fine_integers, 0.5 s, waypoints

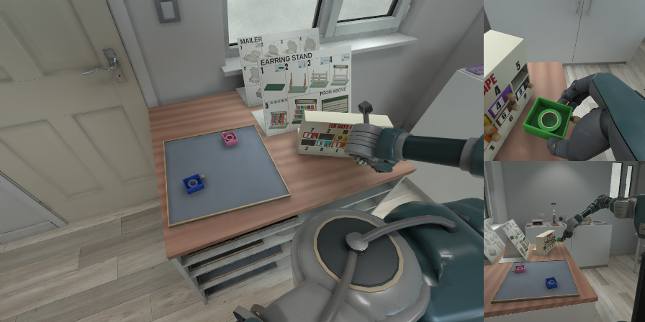R 93 -671 924, 28 -41 -87, -83 -56 0, 43, tips 15 18 124, 24 76 125, 6 76 125, -10 43 56, -22 42 51. Base. Head -50 48. Camera 100 -66 1420, 43 -51 -74, -77 -64 0
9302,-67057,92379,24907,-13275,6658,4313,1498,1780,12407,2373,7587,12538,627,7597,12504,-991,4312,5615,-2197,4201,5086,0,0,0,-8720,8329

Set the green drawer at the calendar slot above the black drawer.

6449,-73504,92661,24867,-13267,6651,2851,1713,3969,11930,2266,6446,12333,643,6444,12190,-1007,4294,5606,-2147,4159,5113,-8,-11,1,-8715,8331
